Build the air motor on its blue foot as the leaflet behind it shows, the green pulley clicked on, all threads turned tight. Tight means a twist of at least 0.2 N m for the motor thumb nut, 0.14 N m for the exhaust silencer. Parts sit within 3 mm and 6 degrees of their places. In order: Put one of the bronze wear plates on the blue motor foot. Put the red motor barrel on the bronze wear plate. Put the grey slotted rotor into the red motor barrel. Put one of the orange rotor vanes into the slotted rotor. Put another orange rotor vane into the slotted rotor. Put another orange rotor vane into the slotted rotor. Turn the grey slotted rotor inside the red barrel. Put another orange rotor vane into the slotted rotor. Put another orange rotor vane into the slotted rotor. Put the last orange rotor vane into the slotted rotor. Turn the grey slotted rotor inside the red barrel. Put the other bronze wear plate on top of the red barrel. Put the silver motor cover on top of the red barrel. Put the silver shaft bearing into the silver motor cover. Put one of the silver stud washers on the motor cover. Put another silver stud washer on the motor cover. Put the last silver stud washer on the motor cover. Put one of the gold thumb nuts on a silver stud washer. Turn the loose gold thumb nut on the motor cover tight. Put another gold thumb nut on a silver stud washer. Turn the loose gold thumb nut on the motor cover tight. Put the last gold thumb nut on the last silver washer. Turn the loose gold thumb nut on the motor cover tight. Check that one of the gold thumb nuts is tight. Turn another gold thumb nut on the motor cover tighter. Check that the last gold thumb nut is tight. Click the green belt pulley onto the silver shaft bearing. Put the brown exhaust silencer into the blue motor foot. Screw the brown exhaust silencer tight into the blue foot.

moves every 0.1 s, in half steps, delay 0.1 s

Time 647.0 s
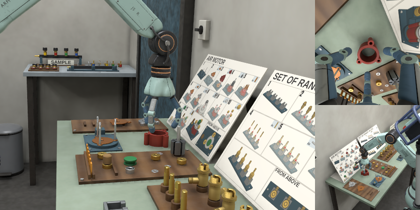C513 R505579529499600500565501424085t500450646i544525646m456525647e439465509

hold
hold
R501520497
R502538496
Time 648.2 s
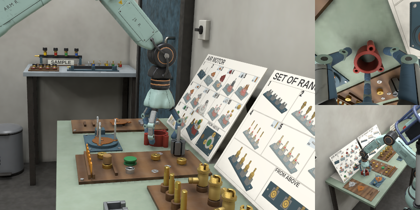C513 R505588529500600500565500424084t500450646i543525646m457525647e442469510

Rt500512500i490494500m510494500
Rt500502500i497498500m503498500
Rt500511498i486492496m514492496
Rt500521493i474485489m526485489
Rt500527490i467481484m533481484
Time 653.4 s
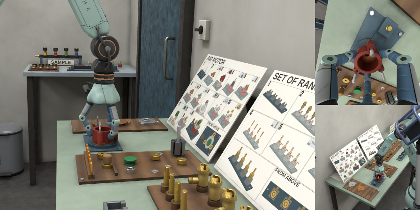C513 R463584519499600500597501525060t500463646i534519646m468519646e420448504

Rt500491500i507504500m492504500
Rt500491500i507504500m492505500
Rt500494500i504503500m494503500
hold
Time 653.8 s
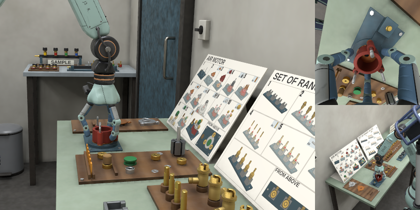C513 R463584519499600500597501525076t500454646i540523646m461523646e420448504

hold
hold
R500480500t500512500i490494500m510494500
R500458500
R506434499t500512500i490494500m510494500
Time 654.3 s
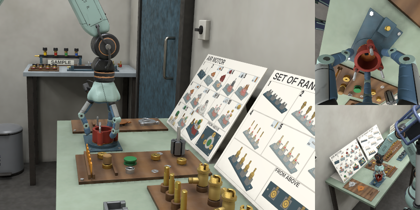C513 R464581519499600500597501525067t500459646i536521646m464521646e419447503

R519420493t500505500i490494500m510494500
R544422484t500496500i490494500m510495500
R569438474i490494500m510495500
R588458467t500504500i498499499m502499499
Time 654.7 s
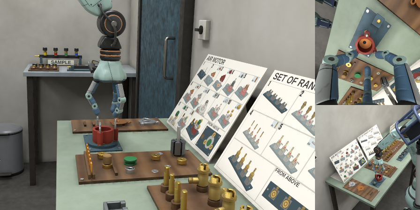C513 R470565517500600501597500525046t500463646i524514647m476514646e411442500

R597476464t500516497i490494495m510494495
R600490464497500499500t500509500i497498500m503498500
R598496465t500510501m501499502
R600502464t500501502m499500503
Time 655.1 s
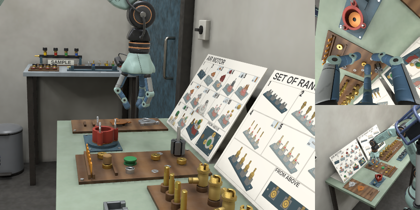C513 R491560509499600500597501525029t500473645i518510645m483510645e420447498

R599506463t500503501m500500501
R593510464t500505498i493496497m507496497
R583512470t500515494i482490491m518490491
R562518479500502496500t500504498i496498498m505497498
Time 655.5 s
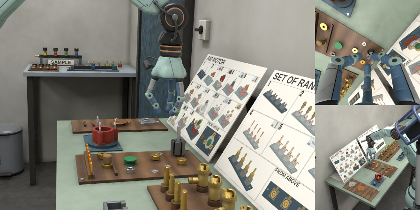C513 R512561501499600500597501525021t500479646i515509645m485509645e434458496

R537518487t500497502i507504503m494504503
R515512493499500498500m489506505
hold
hold
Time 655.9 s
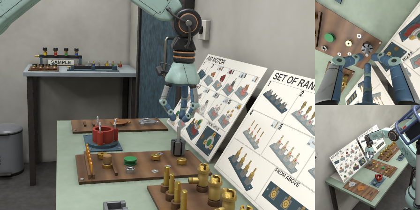C513 R519564499500600499597500525023t500480646i517510646m484510646e441465495

hold
R500520500
R502538499
R502542499
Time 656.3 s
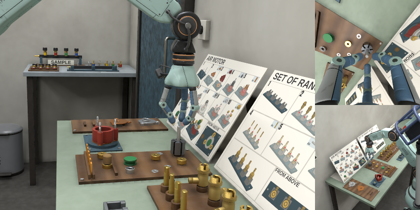C513 R519567499500600499597500525026t500479646i518511646m482510646e442465495

R502534499
R500520500
hold
hold
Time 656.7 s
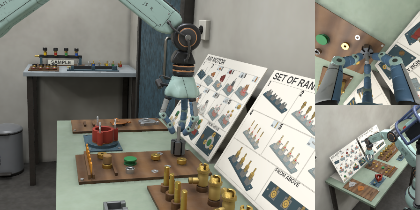C513 R519573499500600499597500525026t500479646i518511646m482510646e444468495

hold
Rt500505500i497498500m504498500
hold
Rt500505500i496498500m504498500
Rt500505500i496498500m504498500
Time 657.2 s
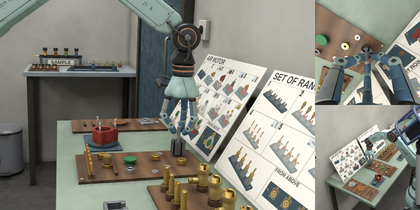C513 R519573499500600499597500525019t500484647i516509646m485509646e444468495

Rt500505500i496498500m504498500
Rt500505500i496498500m504497500
Rt500505500i496498500m504497500
Rt500505500i496498500m504497500
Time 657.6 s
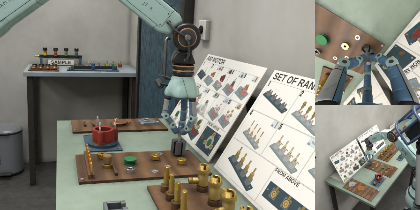C513 R519573499500600499597500525009t500489647i512507646m489506647e444468495

Rt500501499i499499499m501499499
Rt500508495i490494494m511494493
Rt500515490i480488486m520488485
Rt500521487i475485481m526485480
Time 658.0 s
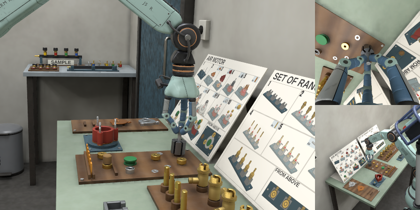C513 R519573499500600499597500525005t500491646i510506646m491505646e444468495

Rt500519488m525486481
hold
Rm524488482
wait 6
R500480500i475487481
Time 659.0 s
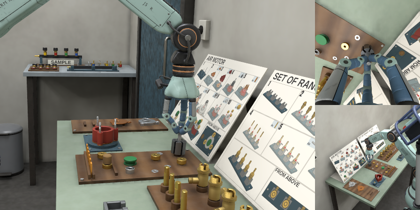C513 R519573499500600499597500525003t500492645i510505646m491504646e444468495

R496460500
R484438505502500499500
R470422512502502499500
R444422520502504499500
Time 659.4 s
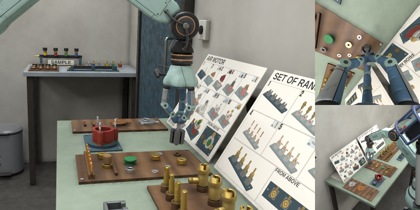C513 R517564499501600500597499524003t500492645i510505646m491504646e441464495

R422438529502506499500
R408458533501508497500
R403474536501510497500
R398488537502510499500t500518489i475487481m525489482
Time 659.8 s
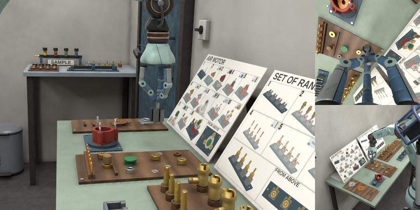C513 R500552506503600500598497519003t500492645i510505646m491504646e425450496

R396494538502508499500
R395498539500508500500
R398502537500508500500
R406516534502506499500
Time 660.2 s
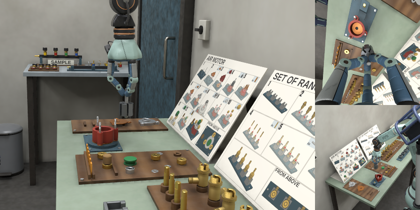C513 R477552514505600500599495513003t500493645i510506646m491505646e407441497

R421528527502504499500
R449534517
R477534509
R495522503
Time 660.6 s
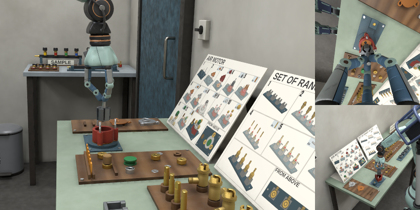C513 R463558519506600501599494510003t500493645i510506646m491505646e398437496

hold
hold
hold
R499506498
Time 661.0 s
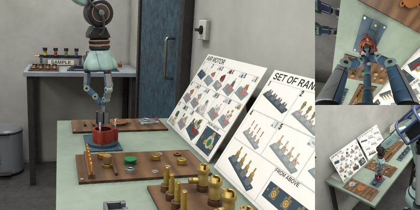C513 R462560519506600501599494510003t500493645i510506646m491505646e400438497

R499514498
R499516498
R500514500
R500512500
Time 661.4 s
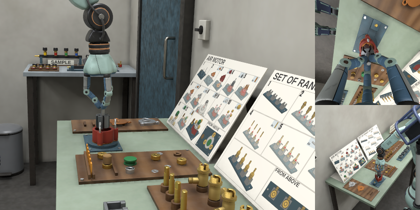C513 R462563519506600501599494510003t500493645i510506646m491505646e401439498

R500512500
R497516499i474487480m526490482
R497520499
R498520501
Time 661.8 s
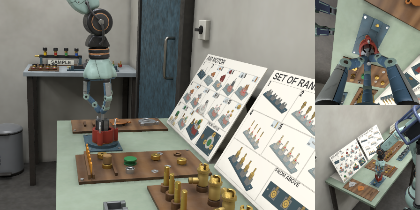C513 R462567519506600501599494510003t500493645i510506646m491505646e404440499

R500520500
R499514498
R497510499
R498508501
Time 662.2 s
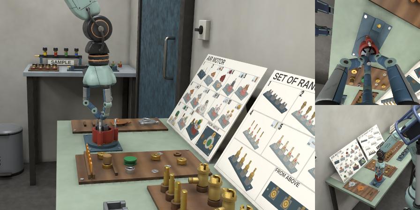C513 R462571519506600501599494510003t500493645i510506646m491505646e407441500

R500508500
R500506500
R500506500
hold
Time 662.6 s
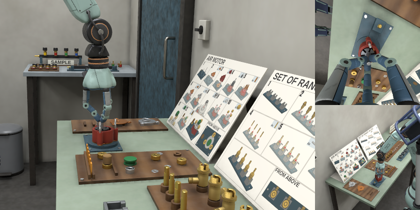C513 R462573519506600501599494510003t500493645i510506646m491505646e409442500

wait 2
Rt501517490i473487480
hold
R500500500
hold
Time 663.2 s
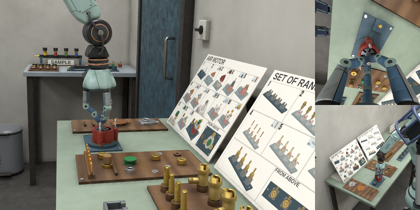C513 R462573519506600501599494510003t500493645i510506646m491505646e409442500

hold
R499502498t500513493i479490486m520492487
Rt500504498i492496496m507497496
Rt500499500i501500500m499500500
R500502500t500497500i502501500m497501500
Rt500495500i504502500m496502500
Rt500489500i507504500m493505500
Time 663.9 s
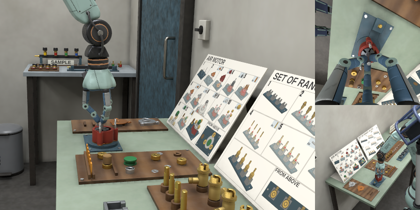C513 R462573519506600501599494510008t500491646i512507646m489506646e409442500

Ri507504500m494504500
Rt500494501i503502501
Rm498501501
Ri499499500
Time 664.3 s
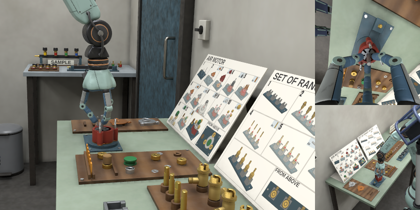C513 R462574519506600501599494510025t500480646i519511647m483510646e409442500

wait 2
R500480500
R500460500
R499456494
R501460483500498500500
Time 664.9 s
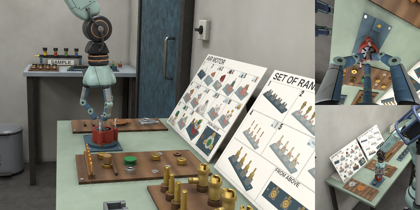C513 R462569519506600501599494510025t500480647i518510646m482510647e406440499

R504472457500488500500
R506484429498474501500
R505492405499450503500
R507494397499428503500
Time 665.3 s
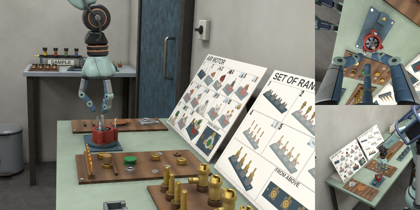C513 R462563510505600502598494520025t500480647i518510646m482510647e401438495

R508498394497412502500
R506500395494402501500
R506502398494398501500
R505506401496400500500
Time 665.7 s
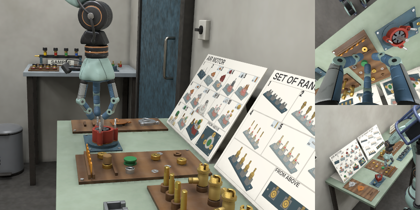C513 R464562487502600503567496574025t500480647i518510646m482510647e402438490

R507518400496402500500
R508528399493408500500
R505546408494424499500
R504558427496444500500
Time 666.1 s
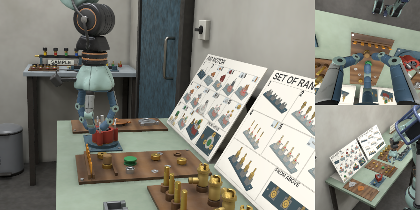C513 R465566466500600502502498600025t500480647i518510646m482510647e408441484

R502556457496468500500
R501544483497488499500
R500524496
R498508501
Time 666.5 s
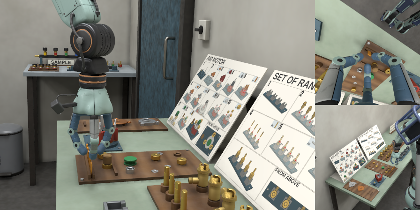C513 R466577455500600500474500597025t500480647i518510646m482510647e418446478

hold
hold
R500500500500498500500t500489500i494497500m506496500
hold
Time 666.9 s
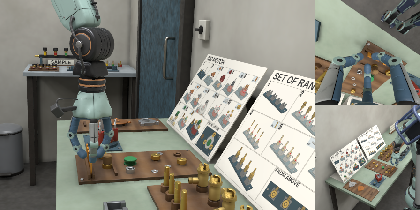C513 R465578455500600500475500597025t500480647i518510646m482510647e418446478

Rt500489500
Rt500494500
hold
hold
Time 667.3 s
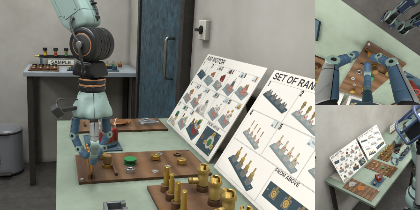C513 R465578455500600500474500596024t500467647i512507646m488507647e418446478

hold
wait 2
R501512502
R499526503
R499530503
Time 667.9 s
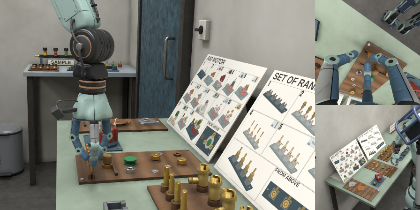C513 R465580455500600500474500596025t500466647i512507646m488507647e419447478

R498524501
R498514501
hold
hold
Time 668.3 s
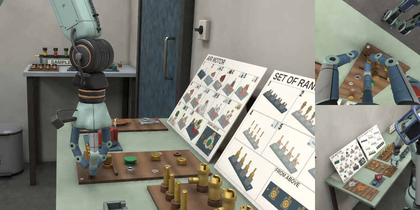C513 R465584456500600500474500596025t500466647i512507646m488507647e422449477

hold
Ri494496499m506497499
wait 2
Ri495498499m505498498
Ri493498498m507497497
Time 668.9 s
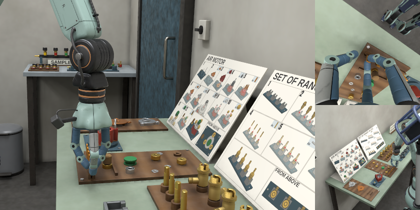C513 R465584456500600500474500596019t500466647i508504646m492504647e422449477

Ri490498496m510496495
Ri488498495m512496494
Ri487498494m514497493
Ri487499493m515498492
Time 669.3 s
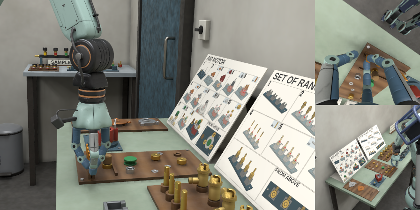C513 R465584455500600500474500596017t500466647i507503647m492502646e422449477

hold
hold
R502486499
R500468500500498500500
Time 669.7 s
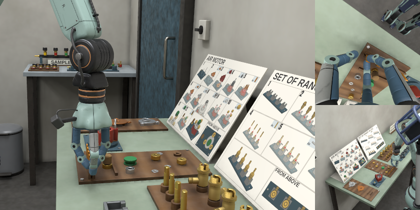C513 R465584455500600500474500596017t500466647i507503646m493502646e422449477

R500446504500496500500
R499430514500492500500
R500422538500480500500
R501426563502466499500
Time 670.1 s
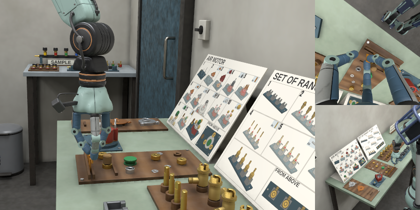C513 R465573457500600500470500596017t500466647i507503646m493502646e415444480

R503444585502454499500
R502462599502444499500
R503480604504438500500
R504490606504436500500
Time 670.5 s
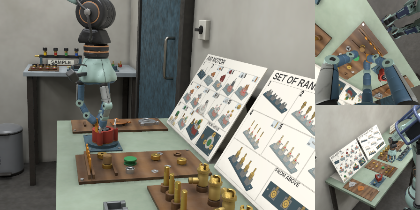C513 R466560474501600500441501581017t500466647i507503646m493502646e403439488

R503498608504438500500
R502502607504442500500
R503504608504450500500
R504506606504460500500
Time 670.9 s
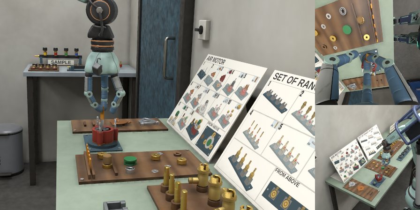C513 R466559497501600502411500545017t500466647i507503646m493502646e401438493

R502508588504474500500
R500514566503488501500
R501530537
R501546513503498501500
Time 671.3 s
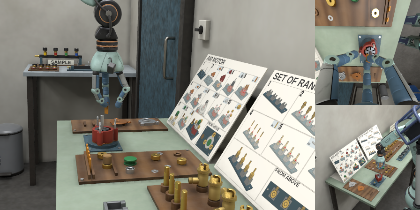C513 R466561516500600504403499526017t500466647i507503646m493502646e405440497

R501548502
R500540500
R500522500
R500508500
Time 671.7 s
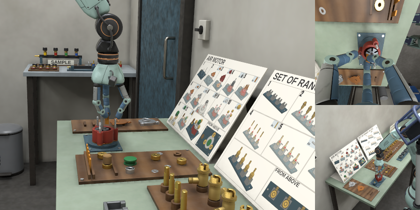C513 R467570518500600505403498525017t500466647i507503646m493502646e411443499

hold
hold
R498506501493500500500
R499512503488500500500
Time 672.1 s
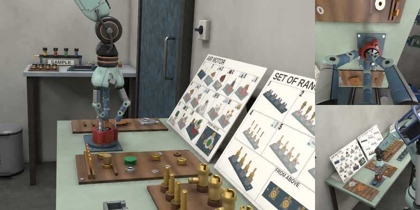C513 R467571518500600504403499525017t500466647i507503646m493502646e412443499

hold
R501502502497500499500
R500500500
hold
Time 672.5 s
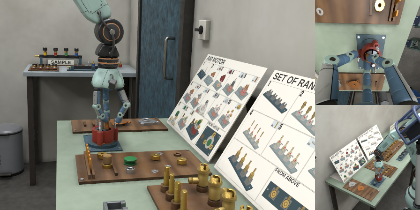C513 R467572518500600499403500525017t500466647i507503646m493502646e413444501

hold
R500502500
R500504500
R500506500
R500508500
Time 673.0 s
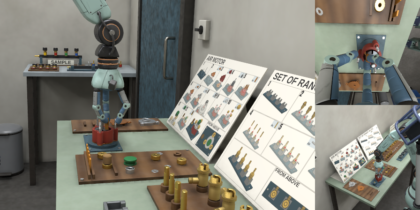C513 R467573518500600499403500525017t500466647i507503646m493502646e413444501

hold
hold
hold
R500506500
R500512500
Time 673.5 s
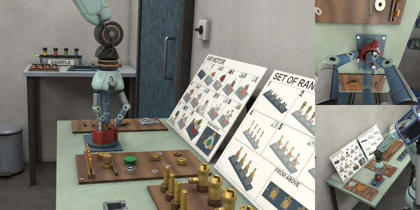C513 R467574518500600499403500525017t500466647i507503646m493502646e414444501

R500516500
R500514500
R500508500
hold
